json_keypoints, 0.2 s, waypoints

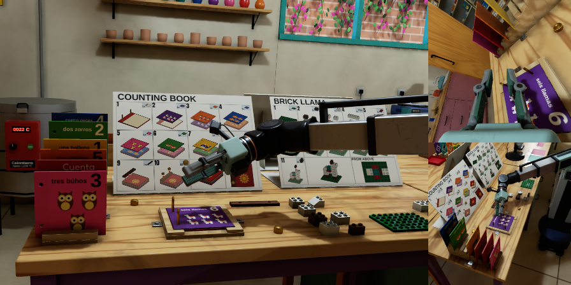R 707 -462 969, 91 21 -35, -11 -69 -71, 26. Camera 870 413 1202, -23 -96 -17, -97 23 5
{"arm": {"points": [597.8, -487.4, 1010.4, 709.9, -446.0, 985.2, 704.9, -477.9, 952.4]}}

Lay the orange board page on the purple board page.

{"arm": {"points": [627.3, -480.9, 1019.5, 739.4, -443.4, 988.7, 735.6, -481.4, 963.0]}}
